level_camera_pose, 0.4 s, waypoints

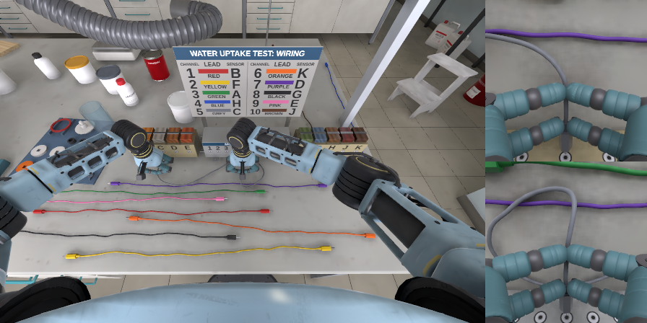R 1 618 376, 0 100 9, -100 1 -1, 0, tips 19 -6 109, 19 7 109, -19 8 109, -19 -8 108. L -310 619 374, 0 100 9, -100 0 0, 0, tips 19 7 109, 19 -7 109, -19 -9 109, -19 8 109. Base. Head 0 56. Camera 643, 0 83 55, 100 0 0
R500655344500600509400501499000t500500500i500500500m500500500r500500500 L423655344500600509400500500000t500500500i500500500m500500500r500500500 B500500500 E500500

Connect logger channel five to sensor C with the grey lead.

R500655347500600509400500499000t500505497i500492494m500492494r500507495 L423655347500600509400500500000t500498499i500503498m500503498r500497498 E501499
